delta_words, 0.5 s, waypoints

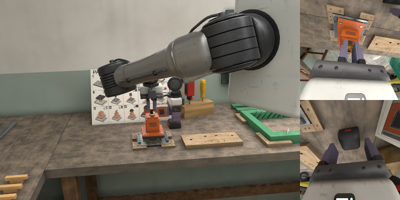R 108 504 1227, 0 100 0, -17 0 99, 73. L -4 407 1090, 0 100 0, 100 0 8, 15. Base. Camera 564, -1 32 95, 100 2 0

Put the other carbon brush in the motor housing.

R right 0 L right 1 down 29 near 4 tipnear 1 close 15 B500500500
